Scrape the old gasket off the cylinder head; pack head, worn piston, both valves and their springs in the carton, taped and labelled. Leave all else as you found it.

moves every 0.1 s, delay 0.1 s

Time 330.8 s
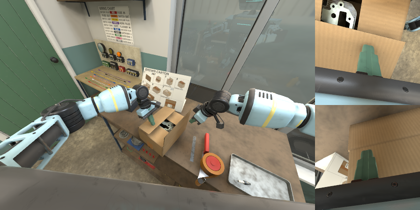C543 R547622345472593525433500426000e619554282 L496629345528593475433500426000e419573311 E506543

R475505523
R475512523
R475518522
R476523521
R479523518
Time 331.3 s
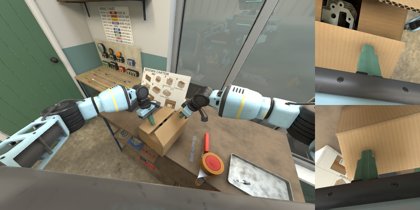C543 R535627357473593525433500426000e605558292 L496629345528593475433500426000e419573311 E506543

R486515511e483507507
hold
hold
R499503500
L500500501
L496484509499498500500
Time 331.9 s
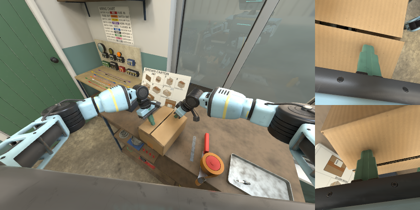C543 R530632362473593525433500426000e597561295 L496630345528593475433500426000e419573311 E506543

L492468517500494500540
R499502500 L494467515501481503540
L499475506502468506540
L503481500502462507540
L504484498502461507540e490486500
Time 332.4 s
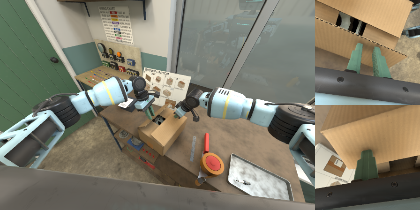C543 R530633362473593525433500426000e597561295 L494617349529594485455499411028e415567311 E506543

L506489495501461505540e494488501
L509492493500461502539
L511496492499461501500
L512497491499460500500
L512498490499460500500
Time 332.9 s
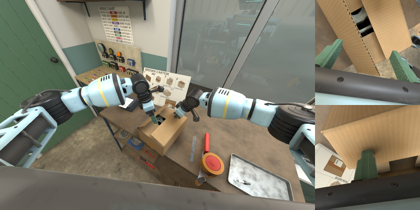C543 R530632362473593525433500426000e597561295 L498611346525597507527500404096e412562311 E506543

L511501490499462500500
L508511493499472500500
L504523496500484500500
L502531498500493500500e504513498
L500535499500498500460e502513498
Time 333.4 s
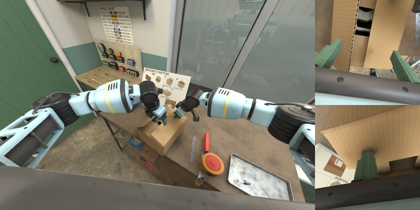C543 R529632362473593525433500426000e597561295 L503615342517597520575500434096e417566312 E506543

L499533500
L499530500
L499523500
L500518499499500500500
L500513499
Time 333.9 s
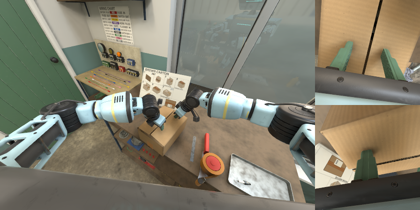C543 R529633361473593525433500426000e598561295 L503630342517596521576500435055e418572310 E506543

hold
hold
hold
R503478499500499500500
R507458497500498500500
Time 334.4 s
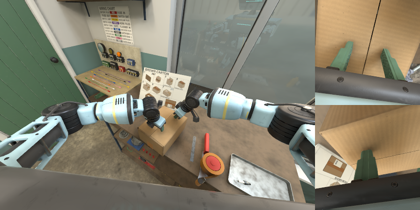C543 R529633361472593525433500426000e598561295 L503632342517596520577500436055e418573310 E506543

R514456492500498500500
R519471484500498500500e525481487
R528485475
R534496468
R537501464
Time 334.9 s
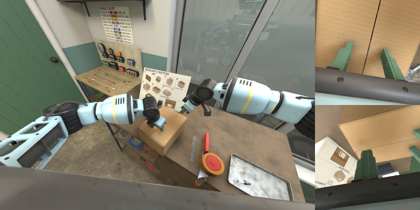C543 R538616354472592525435501424000e610551289 L503633342517596520577500436055e418573310 E506543

R537501464
R538502465e535497463
R537503465e532496462
R536502466
R533503469499501500500
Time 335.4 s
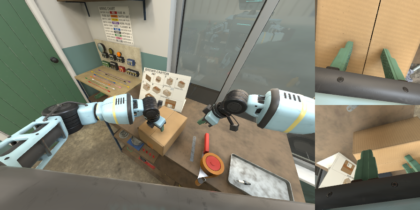C543 R558616335471592525435501424000e630550270 L503633342517596520577500436055e418573310 E506543

R528504474497506499500
R522507480494514499540
R515510487491524498540
R509512493489531497540
R505514497488534497529e492500515
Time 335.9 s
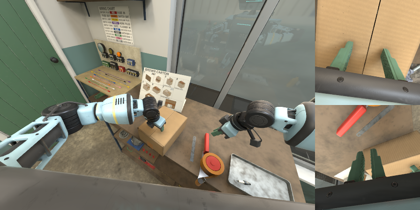C543 R572619322478595523421496439020e638551256 L503633342517596520577500436055e418573310 E506543

R503514498488535498500e490500518
R502513498488535498500
R502514498488535497500
R501514498488535497500
R501517498489533497500
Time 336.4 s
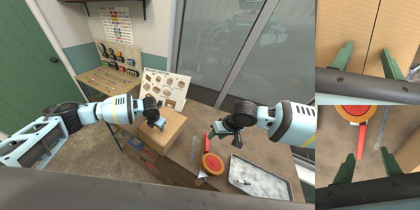C543 R574626320495599511400495501049e633552265 L503633342517597520577500436055e418573310 E506543

R501528499493522498500
R501536501497510500500e492513509
R500526500499503500500
hold
R500500501
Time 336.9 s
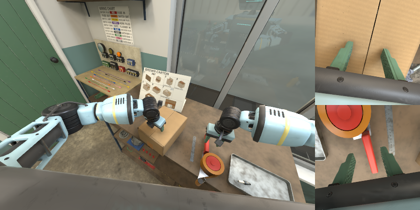C543 R574640319500600500407500535049e628558271 L503633342517597520577500436055e418573310 E506543

hold
R500504500
R501521499
R502539499500499500500
R502544499
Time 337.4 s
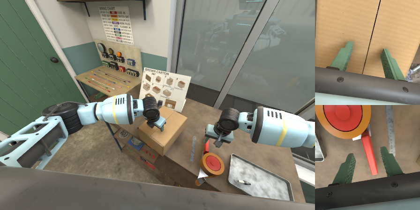C543 R575643320500600500406500535049e628560271 L503633342517596520577500436055e418573310 E506543

R501539499
R500533499
R500527500e492511504
R500515501e495504503
R500505501
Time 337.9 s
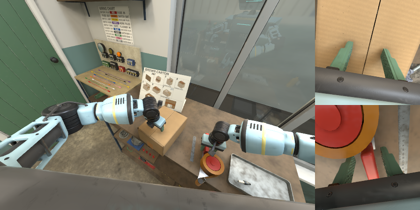C543 R575663319500600500406500534049e624569273 L503633342517597520577500436055e418573310 E506543

hold
R501500500500500500460
R500499500500500500460
R500500500500500500460
R500500500500500500466
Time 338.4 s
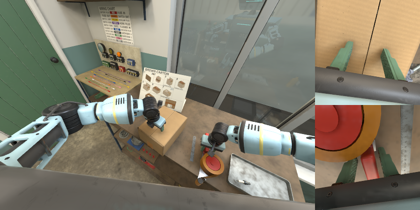C543 R575665319500600500406500534034e623570274 L503633342517597520577500436055e418573310 E506543

hold
hold
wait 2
R500482501
R500464501
R498454506502499500500
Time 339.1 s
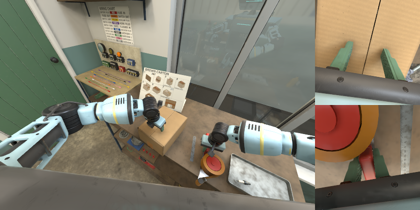C543 R575662319501600501406500534022e624569273 L503633342517597520577500436055e418573310 E506543

R495456511504497500500
R491459523513493499500e504481501
R488461534522489498500e502483502
R485462539525487497500
R484461542526487497500
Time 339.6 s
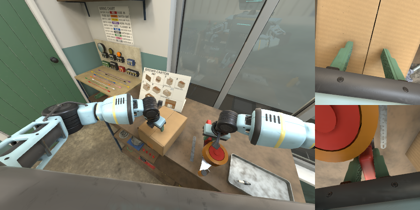C543 R572640329501598522403496524022e628559272 L503633342517597520577500436055e418573310 E506543

R483461542526486497500
R484461541526486497500
R483460541526487497500e498497503
R483460541526487498500e497498504
R483459540526486497500e496501504
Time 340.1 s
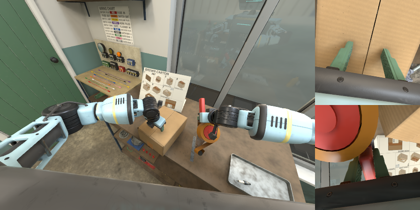C543 R563619352494575566400496496022e627556273 L503633342517597520577500436055e418573310 E506543

R483459539527486497500e496505504
R482459539527487497500e494508505
R482460537526487497500e492512507
R482457538527487497500e490515507
R483461536526486498500e488521508
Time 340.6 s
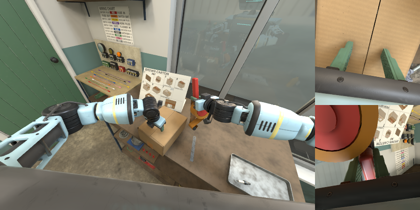C543 R553597373476535591405509471022e624560276 L503633342517597520577500436055e418573310 E506543

R483467533524485499500e485529507
R484481529519484501500e480540506
R486499521509482504500e477544503
R489517514498480506500
R491526511494479507500
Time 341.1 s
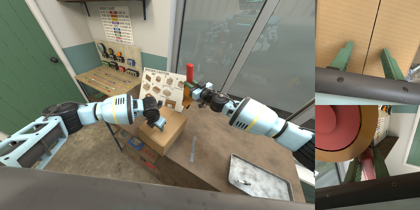C543 R543583389448500586417522449022e615577279 L503633342517597520577500436055e418573310 E506543

R491529509493479508500
R492531505494483508500
R495529502496492505500
R498524500498498502500
R499511500499500501500
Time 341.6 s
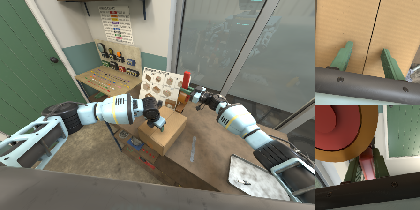C543 R538598393424500565435505424022e597591283 L503633342517597520577500436055e418573310 E506543

hold
hold
hold
R496503497 L500504499
R492505494500499500500 L499505499
